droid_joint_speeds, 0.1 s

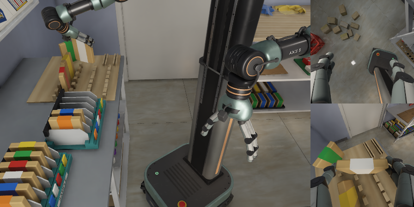R joints 5 35 67 4 -104 -138, 286 -599 190, -54 -39 -74, -57 82 -1, 108, tips 0 -64 146, 12 62 147, -12 61 147. L joints -49 17 136 0 -79 116, 204 308 222, 16 16 -97, 21 -97 -12, 126, tips 0 75 145, 12 -74 147, -12 -74 147. Torso joints 935. Base. Camera 621 559 741, -43 -63 -65, -82 57 0

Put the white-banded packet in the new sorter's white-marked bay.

[1.00, -0.11, -1.37, 0.45, -0.23, 1.26, 0.26, 0.000, 0.000, 0.000, 0.000, 0.000, 0.000, 0.000, 0.000, 0.000, -0.01, 0.01, 0.00, 0.00, 0.00, 0.01, 0.00, 0.000, 0.000, 0.000, 0.000, 0.000, 0.000, 0.000, 0.000, 0.000, 0.000, 0.000, 0.000, 0.00]
